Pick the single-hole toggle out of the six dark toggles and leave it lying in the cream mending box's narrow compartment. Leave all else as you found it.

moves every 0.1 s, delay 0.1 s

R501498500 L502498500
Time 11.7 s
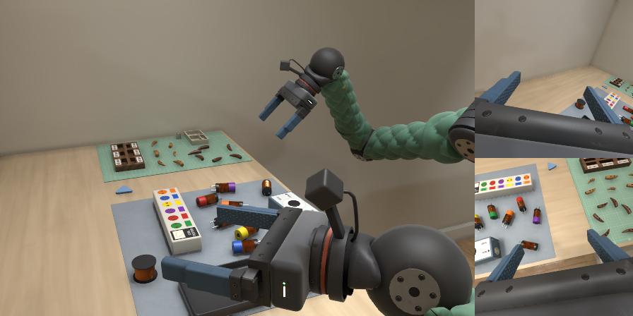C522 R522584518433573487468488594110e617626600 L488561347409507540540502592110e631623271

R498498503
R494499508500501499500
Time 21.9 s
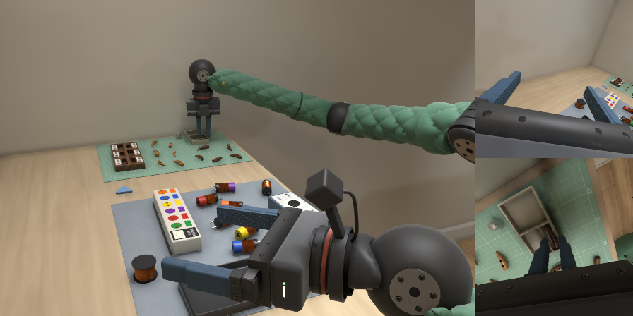C522 R473616593500600503599499514018e593601600 L488561347409507540540502592110e631623271

R503477499504500501538
R505468500510500502500
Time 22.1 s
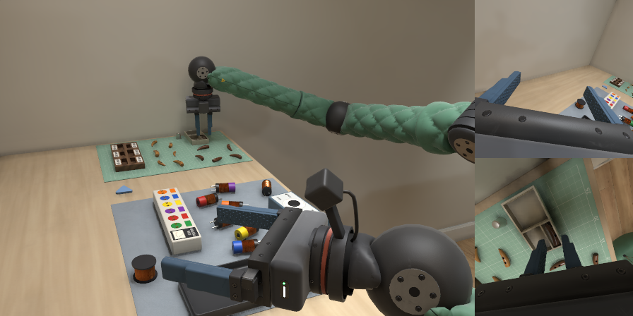C522 R473612593500600505599500514048e592600600 L488561347409507540540502592110e631623271

R506465499514500502538
R507470498513500501500e496485501
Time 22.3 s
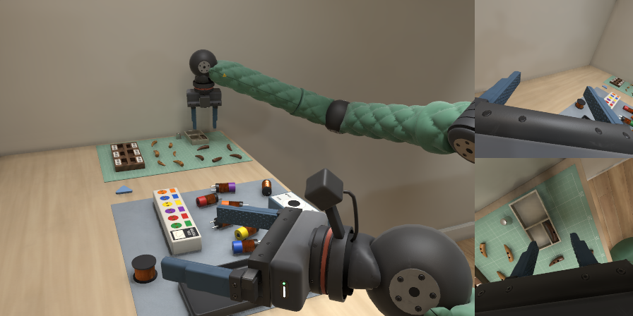C522 R474605593498599515599500514077e591599600 L488561347409507540540502592110e631623271

R508475498511500501500e499482503
R508477498511500502524e502477505
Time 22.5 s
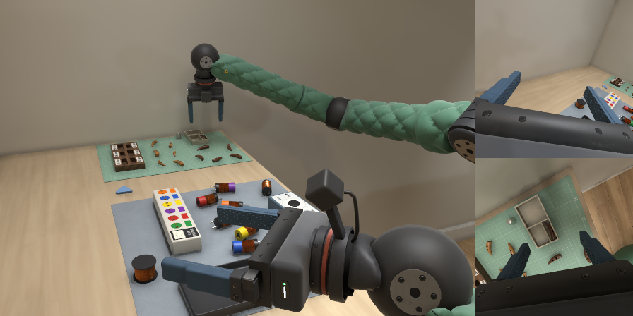C522 R476600593497597523599500514086e592596601 L488561347409507540540502592110e631623271

R508480498510500501500e503477505
R508481497509500501500e502478504 L502498500
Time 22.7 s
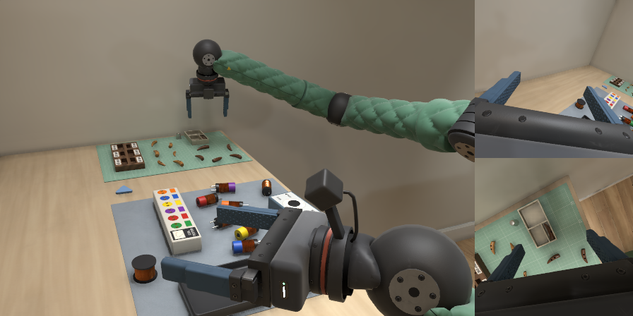C522 R477596592496595530599500514110e593592602 L488561347409507540540502592110e631623271

R508482496508500501500e503477504
R508482496508500501500e504477504
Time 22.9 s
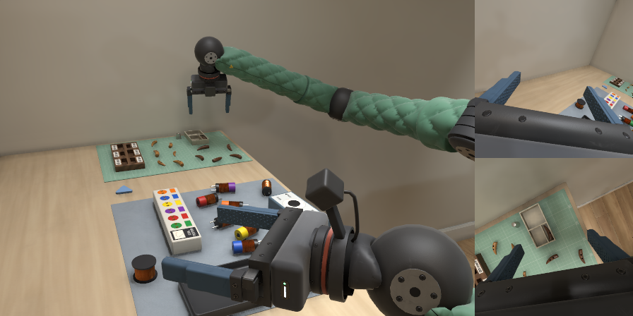C522 R479592591495593536599500514110e595588603 L488561347409507540540502592110e631623271

R508485497507500501500e503481503
R507488498506500501500e500488501
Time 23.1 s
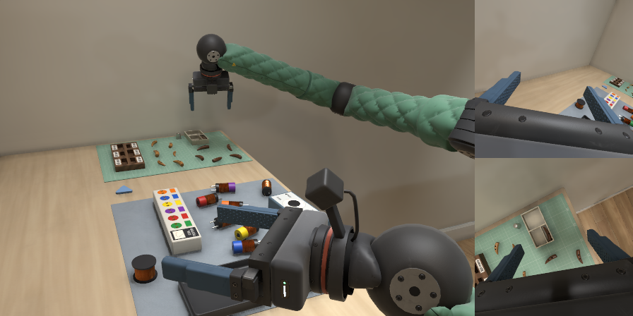C522 R480590591495591541599500514110e596584604 L488561347409507540540502592110e631623271

Re499494500
R502496499
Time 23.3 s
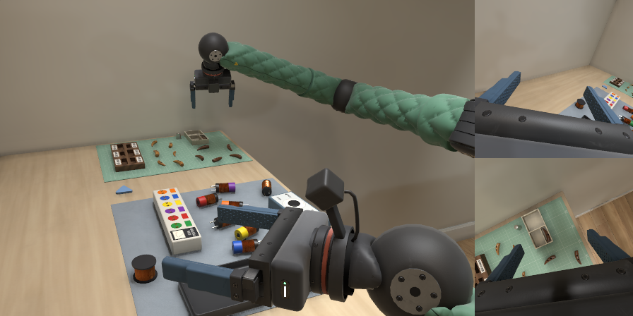C522 R481588591494590543599500514110e596583605 L488561347409507540540502592110e631623271

hold
hold
hold
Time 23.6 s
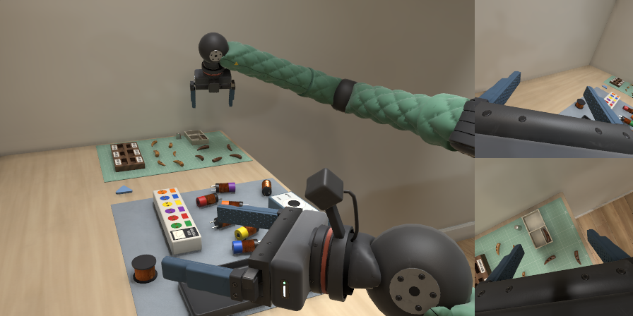C522 R481588590494590543599500514110e596583605 L488561347409507540540502592110e631623271

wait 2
R502497499500500501500
hold
